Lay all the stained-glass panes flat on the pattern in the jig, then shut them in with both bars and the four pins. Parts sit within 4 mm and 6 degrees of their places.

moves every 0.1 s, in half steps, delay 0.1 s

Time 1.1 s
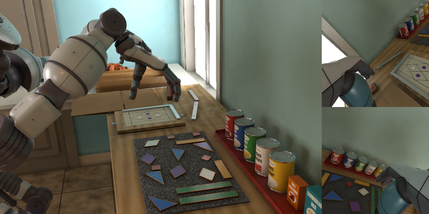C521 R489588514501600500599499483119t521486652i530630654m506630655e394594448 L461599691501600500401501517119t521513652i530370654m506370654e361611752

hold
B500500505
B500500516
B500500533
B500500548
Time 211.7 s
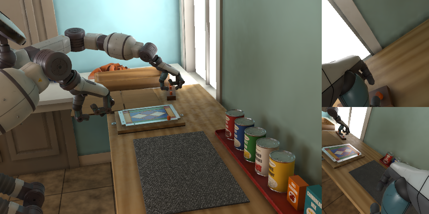C521 R439607514492598516586499551019t524531634i525586635m509554592e341600425 L508649710501600500402501482019t524469633i525415635m508446593e375577744

hold
hold
L497500497
L494504497
L496512499
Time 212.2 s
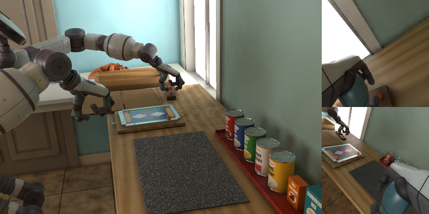C521 R439607514492598516586499551019t524531634i525586635m509554592e341600425 L508649709501600500402501482019t524469633i525415635m508446593e375577745

L499520501
L501522501
L500518500e501498499
L500510500e501498499
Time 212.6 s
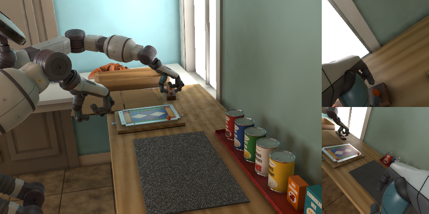C521 R439607514492598516586499551019t524531634i525586635m509554592e341600425 L508653709501600500402501482019t524469633i525415635m508446593e375579744

hold
hold
hold
hold
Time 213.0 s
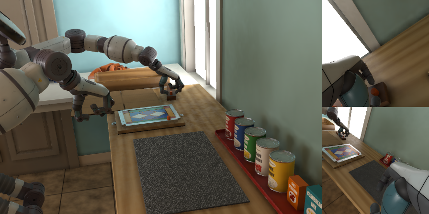C521 R439607514492598516586499551019t524531634i525586635m509554592e341600425 L508654709501600500402501482019t524469633i525415635m508446593e375579744

hold
L500502500t500497500i500503500
Lt500496500i500505500
L500502500t500496500
Lt500497500i500505500
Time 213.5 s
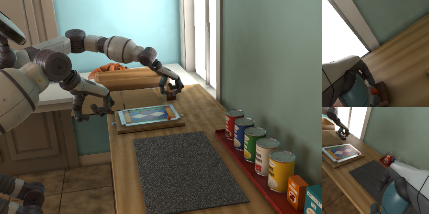C521 R439607514492598516586499551019t524531634i525586635m509554592e341600425 L508654709501600500402501482013t524466633i526418635m508446593e375579744

Li500505500
Lt500498500i501505500
Lt500498500i501505500
Lt500497500i501505500
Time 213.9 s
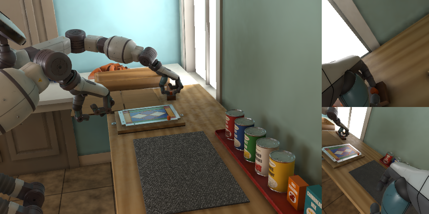C521 R439607514492598516586499551019t524531634i525586635m509554592e341600425 L508654709501600500402501482008t524463634i527424635m508446593e375579744

Lt500497500i500505500
Lt500496500i500505500
Lt500501500i499500500
Lt500498498i500502498m500500499
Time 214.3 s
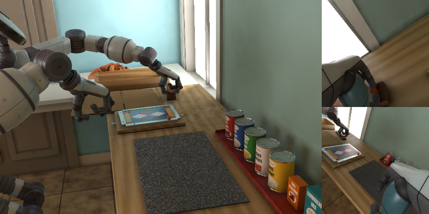C521 R439607514492598516586499551019t524531634i525586635m509554592e341600425 L508654709501600500402501482004t524461634i527428636m508446593e375579744

L500494500t501495497i501505497m500500496
L500482500t501492496i501508496
L499462499i501507497m500500496
L497446494t501492497i501507497m500500496
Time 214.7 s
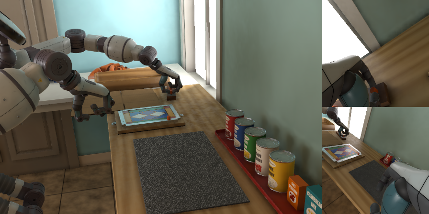C521 R439607514492598516586499551019t524531634i525586635m509554592e341600425 L508651709501600500402501482002t524460632i527429634m508446589e375578745

Re500498500 L490444476m500500496e494470500
L478454452t501492498m500500496e492470500
L465474419500500500500m500500496e497476497
L454490397e503482494
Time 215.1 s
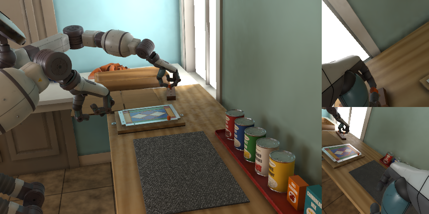C521 R439607514492598516586499551019t524531634i525586635m509554592e341600425 L503641700501600500402501482002t524460633i527429635m508445584e373572745

L447500384501500499500i501508496m500500496e506480492
L447498381e513484487
L447500381500500500500e521488482
L447500381m500499498e527484476
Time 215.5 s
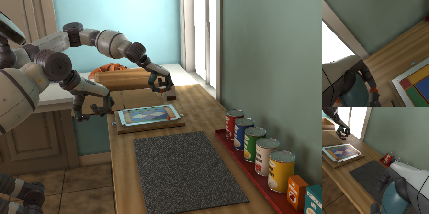C521 R439607514492598516586499551019t524531634i525586635m509554592e341600425 L492641675503600501402503482002t524459633i527429635m508445580e376569742

L447500381500500500500e528482475
L447500381e537484466
L447500381500500500500e541486462
L447500381499500499500e545486455
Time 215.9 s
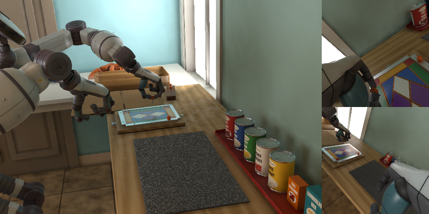C521 R439607514492598516586499551019t524531634i525586635m509554592e341600425 L481641650504600501402504482002t524459633i527429635m508444578e383566735

L447500381e550486448
L445502382500502500500e554490441
L448500382e557488432
L451502388500500500500e557488427
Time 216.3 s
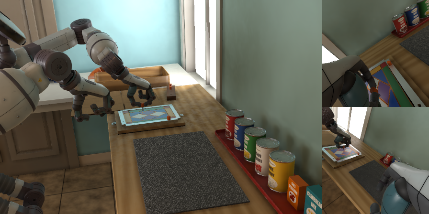C521 R439607514492598515586499551019t524531634i525586635m509554592e341600425 L469641625505600500402505482002t524459633i527429635m508444578e394563723

L458512409e548494435
L469520435500500500500
L485524467
L494522489
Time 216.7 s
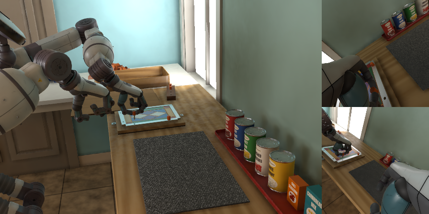C521 R439607513492598516586499551019t524531634i525586635m509554592e341600425 L463644610505600501402505482002t524459633i527429635m508444578e402563713

L500512500
L500504500
hold
L500500500
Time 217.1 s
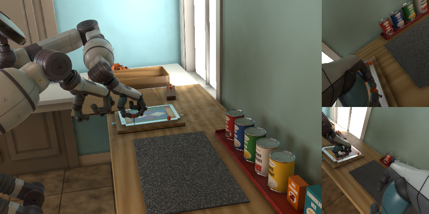C521 R439607514492598516586499551019t524531634i525586635m509554592e341600425 L462646610505600500402505482002t524459633i527429635m508444578e403564713

hold
L501504501501500499500
L500506500
L499508499500500497500
L500508500
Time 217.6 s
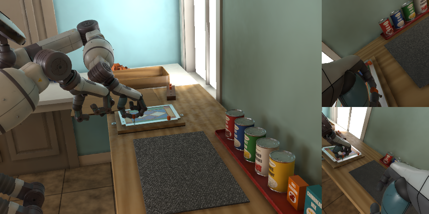C521 R439607514492598516586499551019t524531634i525586635m509554592e341600425 L463647610506600501402506482002t524459633i527429635m508444578e403565712

L500510500
L500510500
L500512500
L501512501
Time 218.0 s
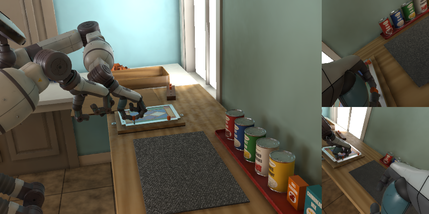C521 R439607514492598516586499551019t524531634i525586635m509554592e341600425 L463649610507600501402507482002t524459633i527429635m508444578e403567712

L501510501
L499510501e500498500
L499510501
L500510500
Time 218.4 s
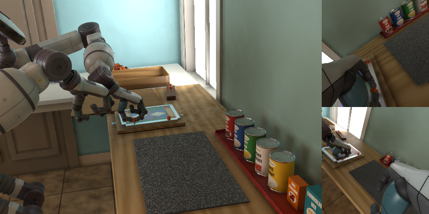C521 R439607514492598516586499551019t524531634i525586635m509554592e341600425 L463651610507600501402507482002t524459633i527429635m508444578e404567712

L501510499
L500510500
hold
hold
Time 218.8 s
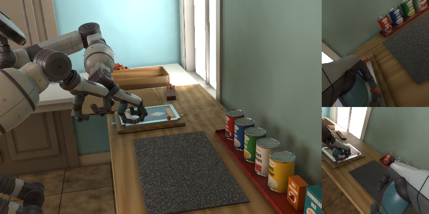C521 R439607514492598516586499551019t524531634i525586635m509554592e341600425 L463653610507600501402507482002t524459633i527429635m508444578e404568712

hold
L500502500t501496499i501504498
Lt501500500i500501500
Lt500501500i500499500
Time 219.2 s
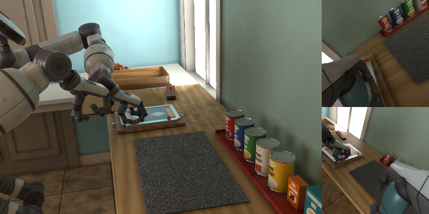C521 R439607514492598516586499551019t524531634i525586635m509554592e341600425 L463654610507600501402507482003t524460633i527429635m508444578e404569712

hold
Lt500501500i500499500
Li500499500
L500492500t500505499i499495499m500500501
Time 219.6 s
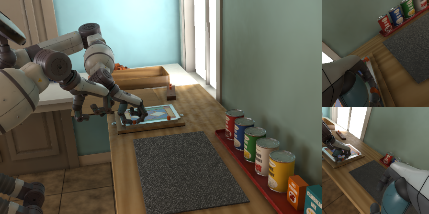C521 R439607514492598516586499551019t524531634i525586635m509554592e341600425 L463654610507600501402507482005t524462633i527427636m508444578e404569712

L500482500t500510501i498488499m500501507
L501468504t500510501i498487499m500502509
L506462514t500505500i499492500m500502509e484472513
L515472544t500500499m500500507
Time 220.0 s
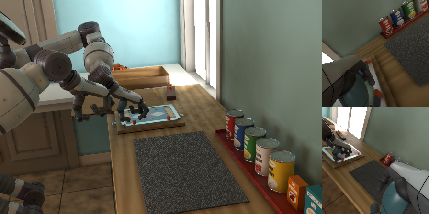C521 R439607514492598516586499551019t524531634i525586635m509554592e341600425 L463648611507600501402507482020t524471634i525414634m508446587e402565713

L528486574t500498500m500499505
L539500605500500503500m500499504e446508570
L545500622e437506573
L546500626499500501500e433512575
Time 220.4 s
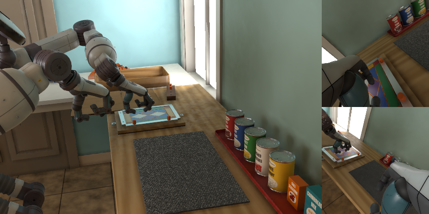C521 R439607514492598516586499551019t524531634i525586635m509554592e341600425 L471646631505600501402506482019t524469634i525414635m508446592e392565727

L545498625e435514568
L546498626499500501500e438510559
L548500627e442512552
L546502626e449510542
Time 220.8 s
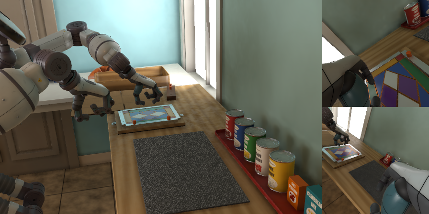C521 R439607514492598516586499551019t524531634i525586635m509554592e341600425 L480646658504600500402504482019t524469634i525414635m508446593e379568740

L546502626501500501500
L546498626
L546500626499500501500e466512525
L546500626e472506520
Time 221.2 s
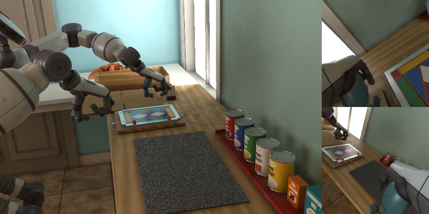C521 R439607514492598516586499551019t524531634i525586635m509554592e341600425 L490646684503600500402503483019t524469634i525414635m508446593e370571746

L548498625500500500500
L548498625
L545502625501498501500e494514506
L545502625e501512501
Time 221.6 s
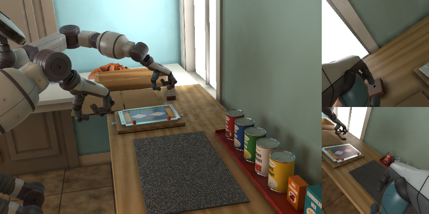C521 R439607514492598516586499551019t524531634i525586635m509554592e341600425 L500646711501600500402501482019t524469634i525414635m508446593e367574749

L545500619500500500500e507516499
L536502599e508518497
L528508574e510516496
L517514540
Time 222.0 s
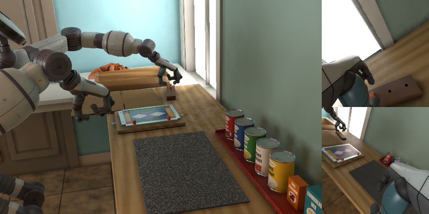C521 R439607514492598516586499551019t524531634i525586635m509554592e341600425 L508647733501600499402501483019t524469634i525414635m508446593e369577748

L506518514
hold
L500504500
hold
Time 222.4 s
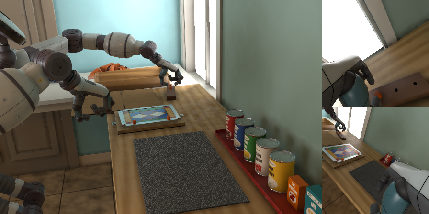C521 R439607514492598516586499551019t524531634i525586635m509554592e341600425 L509649735501600500402501482019t524469634i525414635m508446593e370578748

hold
L497500497501500501500
L496502499
L496512499
L497522500
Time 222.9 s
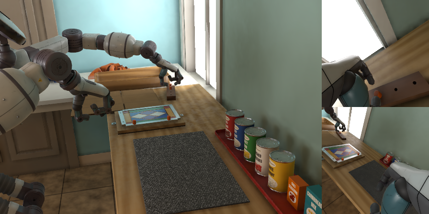C521 R439607514492598516586499551019t524531634i525586635m509554592e341600425 L508650734501600500402501482019t524469634i525414635m508446593e370579748

L500524500499500501500
L501518501
L500510500
hold
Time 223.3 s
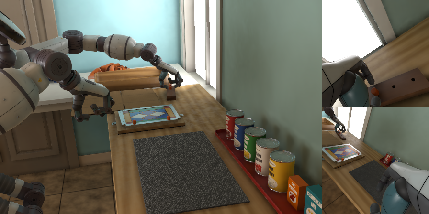C521 R439607514492598516586499551019t524531634i525586635m509554592e341600425 L508654734500600500402500482019t524469634i525414635m508446593e370581748

hold
L500500500
Lt500499500i500501501
Lt500496500i500504501
hold
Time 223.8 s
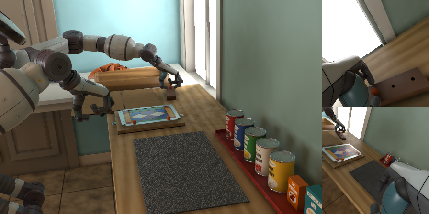C521 R439607514492598516586499551019t524531634i525586635m509554592e341600425 L508654734500600500402500482017t524468634i525415635m508446593e370581748

Lt500496500i501505500
Li501506500
hold
Lt500498500i500505500
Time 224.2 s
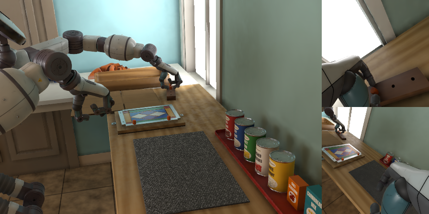C521 R439607514492598516586499551019t524531634i525586635m509554592e341600425 L508654734500600500402500482010t524464634i526422636m508446593e370581748

Lt500498500i500505500
Lt500497500i501505500
Lt500497500i501505500
Lt500496500i501506500
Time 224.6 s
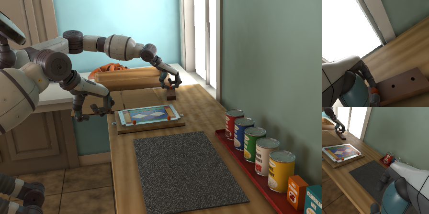C521 R439607514492598516586499551019t524531634i525586635m509554592e341600425 L508654734500600500402500482005t524462634i527427636m508446593e370581748

Lt500500499i500501499
Lt500497498i500503498m500500499
Lt501494496i501505496m500501496
L500498500t501492496i501507496
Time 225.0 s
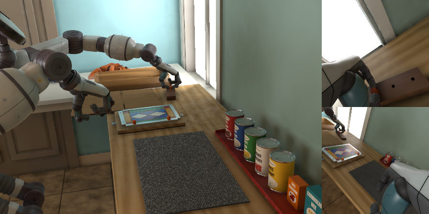C521 R439607514492598516586499551019t524531634i525586635m509554592e341600425 L508654734500600500402500482003t524461633i527429635m508446592e370581748

L500492500t501493497m500500496
L500484500t501492498i501508497m500500496
L500466500m500500496e499480499
L499450496m500500496
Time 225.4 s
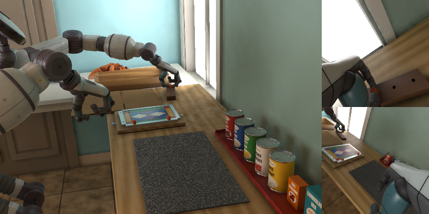C521 R439607514492598516586499551019t524531634i525586635m509554592e341600425 L508651734500600500402500482002t524460633i527429635m509446586e370579748

L490444479m500500496
L478454457
L464472429m500500496
L452486406501500499500e476478510
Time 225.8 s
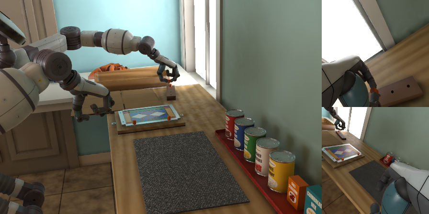C521 R439607514492598516586499551019t524531634i525586635m509554592e341599425 L503641726501600500402501482002t524460633i527429636m509446582e366574749

L445498394e477478508
L442498388m500498498e484478504
L444500387e496482499
L444502387499500501500e500486497
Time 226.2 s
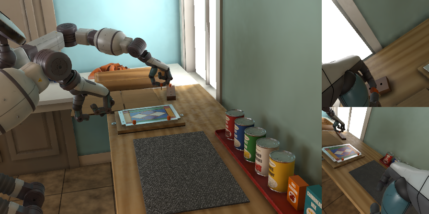C521 R439607514492598516586499551019t524531634i525586635m509554592e341600425 L492641703502600501402502482002t524460633i527429636m509444579e363570750

L445502388499500499500e506490494
L444498389e513490490
L442502388e520490486
L444500387e527482479
